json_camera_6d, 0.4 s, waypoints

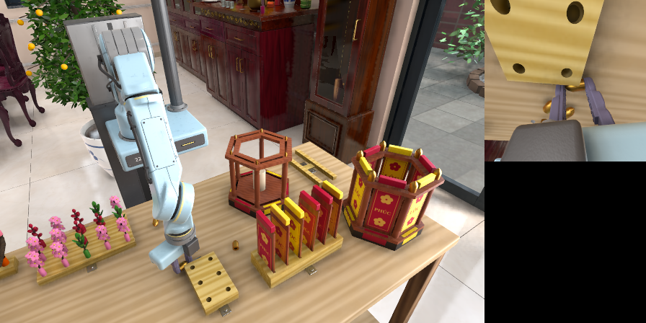R -136 241 718, 4 82 56, -66 45 -60, 26. Camera 615, -4 -82 -57
{"arm": {"position": [-0.136, 0.241, 0.718], "rotation": [0.751, 0.347, -0.562, -0.659, 0.447, -0.605], "gripper": 0.026}}

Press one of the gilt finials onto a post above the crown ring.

{"arm": {"position": [-0.152, 0.233, 0.713], "rotation": [0.791, 0.318, -0.522, -0.610, 0.468, -0.639], "gripper": 0.021}}
